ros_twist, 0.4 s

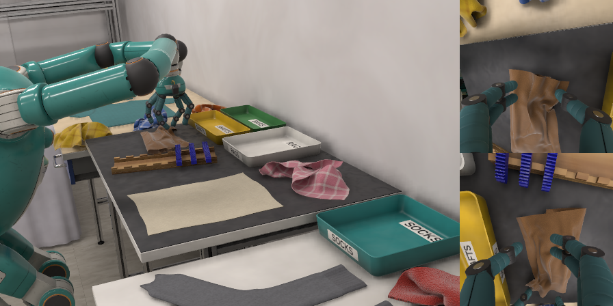R 539 -84 74, 1 0 -100, -100 3 -1, 43, tips 0 -31 145, 12 30 147, -12 30 147. L 538 81 47, -30 4 -95, 94 -12 -31, 59, tips 0 39 146, 12 -38 146, -12 -38 146. Base. Camera 115 -1749 498, 32 90 -30, 93 -36 -8

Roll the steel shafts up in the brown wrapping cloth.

right_twist: {linear: {x: 0.000, y: 0.000, z: 0.000}, angular: {x: 0.00, y: 0.00, z: 0.00}}
right_gripper: {position: 0.044}
right_thumb: {thumb_x: 0.000, thumb_y: 0.000, thumb_z: 0.000}
right_index: {index_x: 0.000, index_y: 0.000, index_z: 0.000}
right_middle: {middle_x: 0.000, middle_y: 0.000, middle_z: 0.000}
left_twist: {linear: {x: 0.000, y: 0.000, z: -0.026}, angular: {x: 0.00, y: 0.00, z: 0.00}}
left_gripper: {position: 0.060}
left_thumb: {thumb_x: 0.000, thumb_y: 0.000, thumb_z: 0.000}
left_index: {index_x: 0.000, index_y: 0.000, index_z: 0.000}
left_middle: {middle_x: 0.000, middle_y: 0.000, middle_z: 0.000}
cmd_vel: {linear: {x: 0.000, y: 0.000}, angular: {z: 0.000}}
